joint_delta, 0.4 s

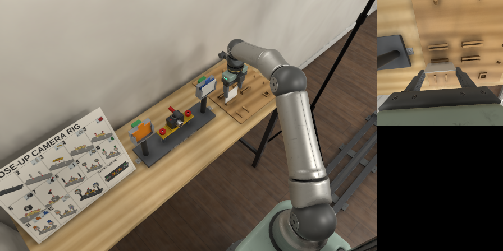R joints 33 55 8 65 -10 65 -23, 602 -324 91, -8 0 -100, -2 -100 0, 78. Torso joints 577. Base. Camera 88 425 1060, 42 -39 -82, -67 -74 1

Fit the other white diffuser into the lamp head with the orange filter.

R482399506566512532522492
